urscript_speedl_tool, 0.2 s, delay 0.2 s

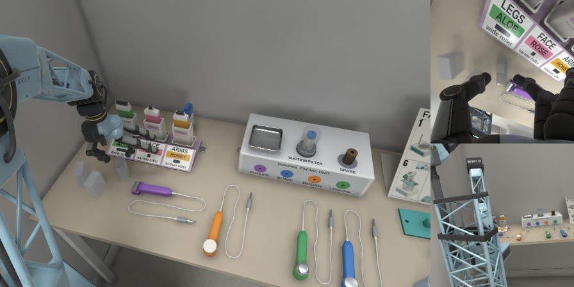R -328 727 585, 5 100 1, 96 -5 27, 47, tips 0 -36 176, 30 124 157, 0 34 178, -30 125 157. Camera 831, 0 75 66, 100 1 0

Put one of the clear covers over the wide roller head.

speedl(in_tool([0.002, -0.004, 0.067, 0.00, 0.00, 0.00]), a=5)
rq_move(190)
set_thumb([0.000, 0.007, 0.000])
set_index([0.000, 0.004, 0.002])
set_middle([0.000, 0.001, 0.000])
set_ring([0.000, 0.004, 0.002])
